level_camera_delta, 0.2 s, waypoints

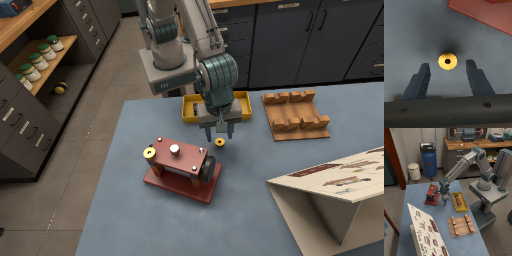R 20 501 367, 0 100 -1, -100 0 -9, 50. Camera 548, -10 77 63, 99 12 0

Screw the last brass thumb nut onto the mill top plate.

R501517499
